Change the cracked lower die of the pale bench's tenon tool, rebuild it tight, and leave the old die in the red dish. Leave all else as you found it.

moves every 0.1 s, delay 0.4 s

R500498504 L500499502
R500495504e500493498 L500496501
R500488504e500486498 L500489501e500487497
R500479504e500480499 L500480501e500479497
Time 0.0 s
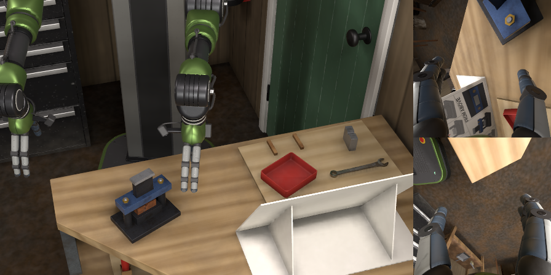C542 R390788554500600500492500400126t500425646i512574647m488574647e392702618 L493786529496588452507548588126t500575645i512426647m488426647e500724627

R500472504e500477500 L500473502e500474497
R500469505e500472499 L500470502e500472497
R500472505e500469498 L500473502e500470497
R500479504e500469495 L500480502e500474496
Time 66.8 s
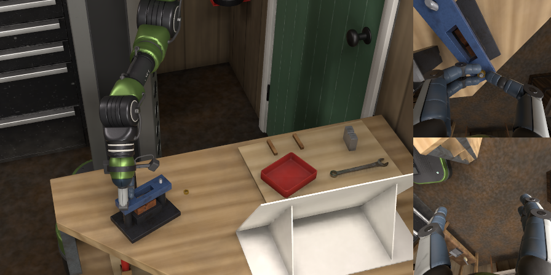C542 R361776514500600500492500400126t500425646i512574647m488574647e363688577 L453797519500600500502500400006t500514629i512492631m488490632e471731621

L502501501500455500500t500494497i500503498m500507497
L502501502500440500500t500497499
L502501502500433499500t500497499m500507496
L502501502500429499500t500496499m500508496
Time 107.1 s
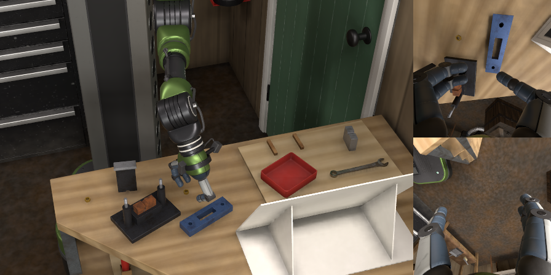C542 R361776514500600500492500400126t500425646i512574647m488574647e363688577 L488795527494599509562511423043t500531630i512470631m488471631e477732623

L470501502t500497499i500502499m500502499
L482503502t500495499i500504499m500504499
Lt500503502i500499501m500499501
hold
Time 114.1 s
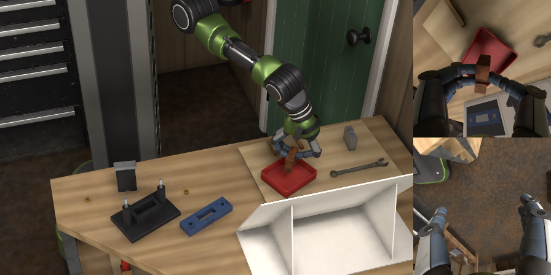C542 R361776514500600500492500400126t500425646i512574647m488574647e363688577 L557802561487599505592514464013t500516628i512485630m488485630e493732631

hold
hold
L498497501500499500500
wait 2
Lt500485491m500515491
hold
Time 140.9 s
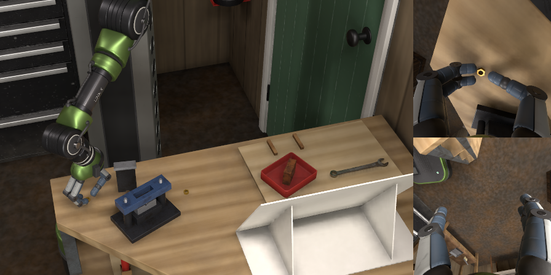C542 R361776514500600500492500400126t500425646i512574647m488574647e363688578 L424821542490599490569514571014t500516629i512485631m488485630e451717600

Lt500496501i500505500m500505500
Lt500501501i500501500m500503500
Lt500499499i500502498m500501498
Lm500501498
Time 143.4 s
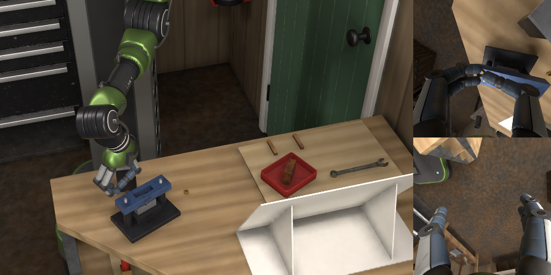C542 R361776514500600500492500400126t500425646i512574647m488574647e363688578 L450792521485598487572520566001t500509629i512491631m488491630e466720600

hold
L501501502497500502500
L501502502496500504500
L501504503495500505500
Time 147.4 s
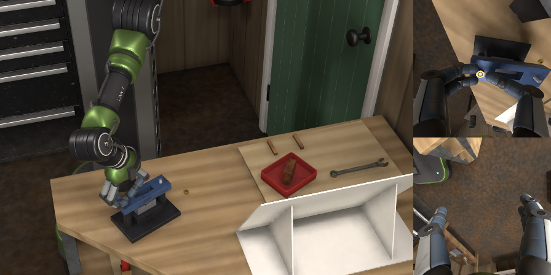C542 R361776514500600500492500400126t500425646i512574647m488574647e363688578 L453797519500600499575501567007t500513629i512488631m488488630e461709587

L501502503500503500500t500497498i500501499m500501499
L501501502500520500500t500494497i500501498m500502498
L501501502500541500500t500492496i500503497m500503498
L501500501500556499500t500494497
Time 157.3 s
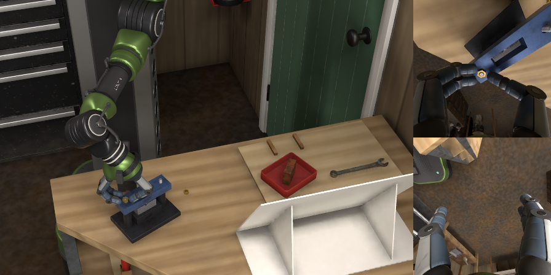C542 R361776514500600500492500400126t500425646i512574647m488574647e363688578 L453797519499600498599501513014t500516629i512484630m488485630e461718598

L500499503i500505500m500505500
L500501502i500499500m500505500
Lt500496498i500501498m500500499
L501500502500503500500t500493497i500503498m500501498
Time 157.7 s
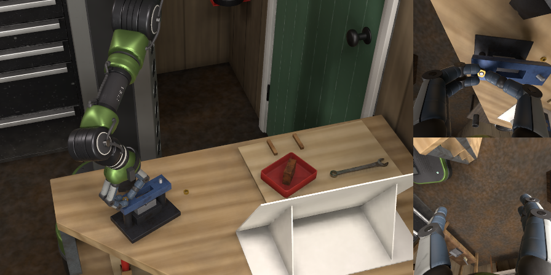C542 R361776514500600500492500400126t500425646i512574647m488574647e363688578 L453797519500600499573501569005t500513630i512489631m488491630e460708586

L501500502500521500500
L501499501499544500500m500502499
L501499501499561500500t500494497i500504498m500503499
L500499500499569499500i500505498
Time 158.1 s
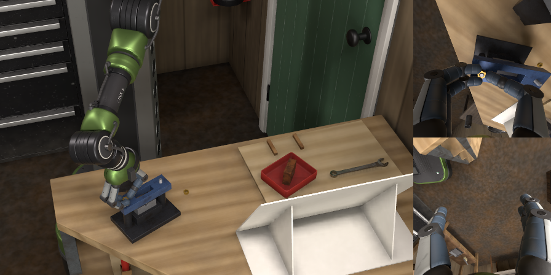C542 R361776514500600500492500400126t500425646i512574647m488574647e363688578 L453797519500600500571500570003t500512629i512491630m488493629e460706584

L500499500500571499500t500493496i500506497m500503498
L500499500500572499500t500492496m500504498
L500499500499573499500t500492495i500506496
L500499500499573499500t500492495i500507496m500505498
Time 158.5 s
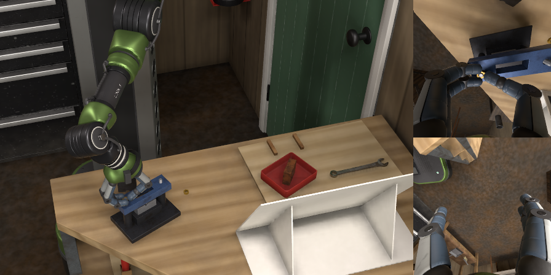C542 R361776514500600500492500400126t500425646i512574647m488574647e363688578 L453797519499600499598501519001t500511628i512491630m488494629e461717596

L499499500498572499500
L499498500498569499500t500494497i500506497m500504498
L500497500498551499500t500498499i500502498m500501499
L500496500t500501501i500499500m500499500
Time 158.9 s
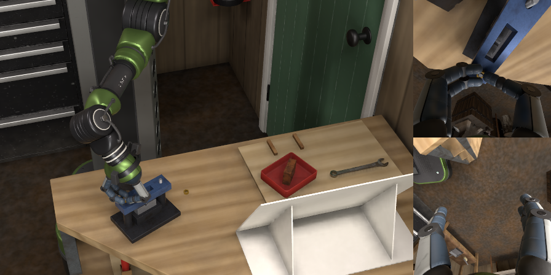C542 R361776514500600500492500400126t500425646i512574647m488574647e363688578 L453797518499600501580502440000t500510627i512492630m488495629e465726611

L500496501498511500500t500503501i500498499m500497500
Lt500504501i500498499m500496500
Lt500505500i500497498m500495500
Lt500504501i500495499m500493501
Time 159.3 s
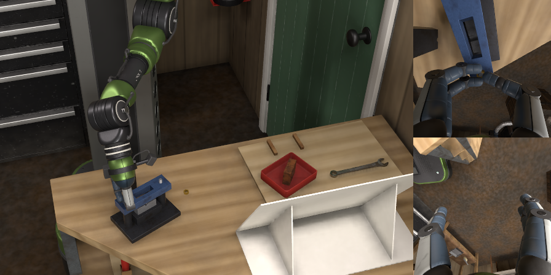C542 R361776514500600500492500400126t500425646i512574647m488574647e363688578 L453797518500600500529500404000t500509627i512490631m488495629e469730618

Lt500503501i500496500m500494501
Lt500502501m500495501
L501500501500490500500m500497501
L501500501500469500500t500501501
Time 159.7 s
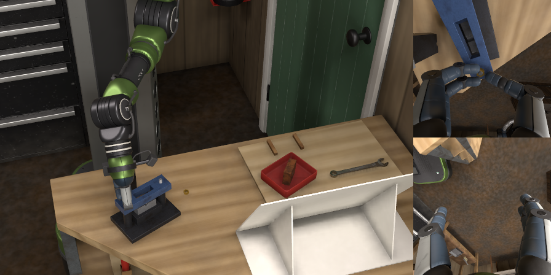C542 R361776514500600500492500400126t500425646i512574647m488574647e363688578 L453796518500600499526499403009t500515628i512486630m488489629e469730620

L501499501500449500500
L501499501500436500500
L501498501500431500500
L501498501500429500500
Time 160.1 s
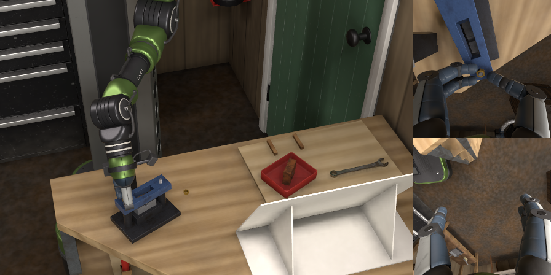C542 R361776514500600500492500400126t500425646i512574647m488574647e363688578 L453797518500600500537500407015t500516629i512484630m488484630e469730618

L501498502500429499500
L501498502501428499500
L501498503501428499500t500495500i500504500m500505500
L501497503501428500500
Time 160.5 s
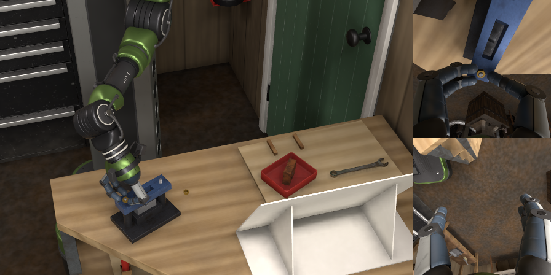C542 R361776514500600500492500400126t500425646i512574647m488574647e363688578 L453797518499600499591501459015t500517630i512484630m488484630e463724608

L501497504501437500500t500495500i500505500m500505500
L501497504501459500500t500500499i500505500m500505500
Lt500500499i500505500m500505500
L500500503501494500500i500499500m500505500
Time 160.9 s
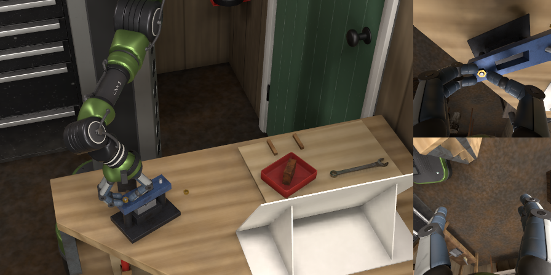C542 R361776514500600500492500400126t500425646i512574647m488574647e363688578 L453797518500600498591501541009t500514630i512487630m488487630e460713592

L501501503t500499500i500501500m500500499
L501501502t500496499i500503499m500501499
L501500502500509500500t500495497i500504498m500502498
L501500501500530500500t500495497i500505498m500503499
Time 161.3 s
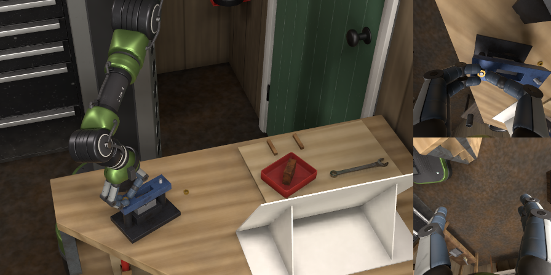C542 R361776514500600500492500400126t500425646i512574647m488574647e363688578 L453797519500600499571500570004t500513629i512490631m488493631e460708585

L501500501500551500500t500494497i500505497m500503499
L501500501500565500500t500494497i500506497m500503499
L501499500500571499500t500494497i500506497m500503499
L500499500500572499500t500493496i500507496m500504498
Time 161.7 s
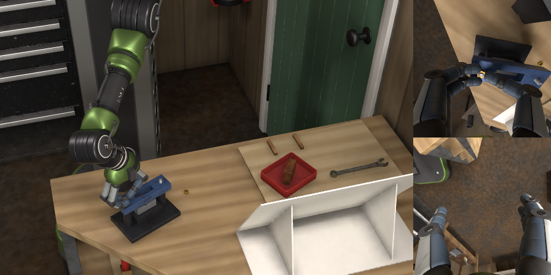C542 R361776514500600500492500400126t500425646i512574647m488574647e363688578 L453797519500600499578500562002t500511628i512491631m488494629e460709586

L500499500499572499500
L500499500499572499500t500493496i500508495m500505497
L500499500499573499500m500505498
L500499501499573499500t500495499i500507496m500504499
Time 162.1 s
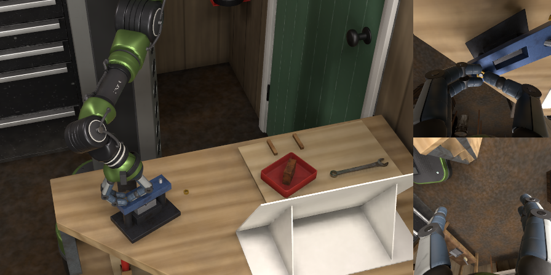C542 R361776514500600500492500400126t500425646i512574647m488574647e363688578 L453797519499600500599501490000t500510628i512492630m488495629e461720601

L500499501498564499500t500499500i500505497m500501500
L500498501498541499500t500501500i500501499m500499501
L501497501498512500500t500502500i500499499m500497501
L501497501499478500500t500503500i500497499m500495501
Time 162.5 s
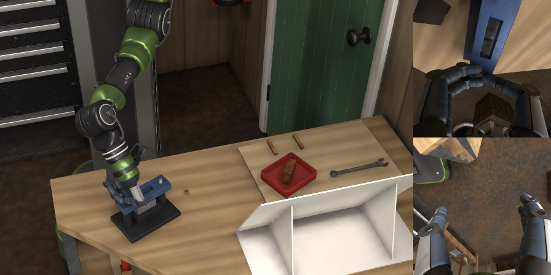C542 R361776514500600500492500400126t500425646i512574647m488574647e363688578 L453797518500600501559501419000t500508626i512491631m488497628e467728615

L502498501500453501500t500504501i500497499m500494501
L502498502500437500500t500505501i500494499m500490501
L502498502499431500500t500504502m500489502
L501498502499429499500t500504502m500489502
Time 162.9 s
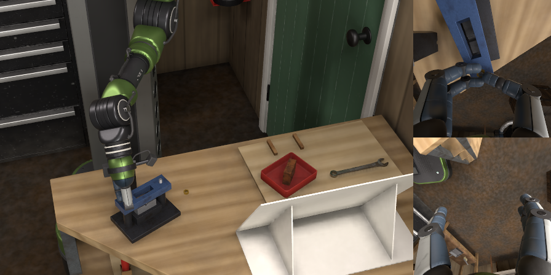C542 R361776514500600500492500400126t500425646i512574647m488574647e363688578 L453797518500600500536500407000t500510626i512490631m488495628e468730618

L501498501499429499500t500503502i500499500m500494502
L501498501500429500500m500499501
L501498502501429500500t500496501i500505500m500504501
L500498503501428500500m500505500
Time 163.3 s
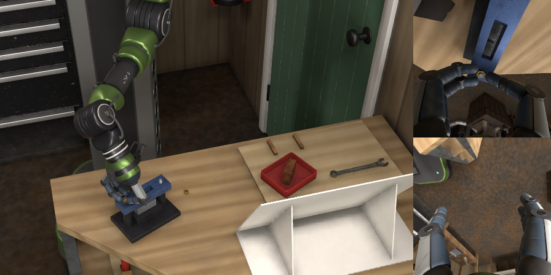C542 R361776514500600500492500400126t500425646i512574647m488574647e363688578 L453797519499600499591501458013t500515628i512484630m488484630e464725608

L500497503501435500500t500495500i500505500m500505500
L500497503501456500500i500505500m500505500
L501498503t500501500i500505500m500505500
L500500503t500501500i500500499m500505500
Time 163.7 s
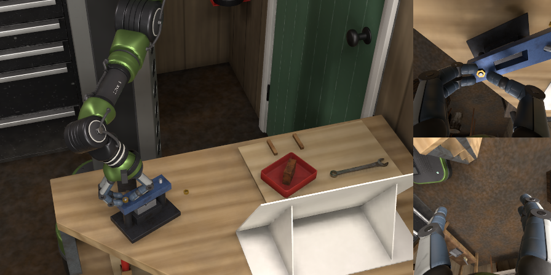C542 R361776514500600500492500400126t500425646i512574647m488574647e363688578 L453797519500600498592501539010t500513629i512487631m488485631e460714593

L501501503i500499499m500505500
L501501502t500499500i500501500m500503500
L501500502500507500500t500496498i500504499m500501498
L501500501500528500500t500495497i500505498m500502498
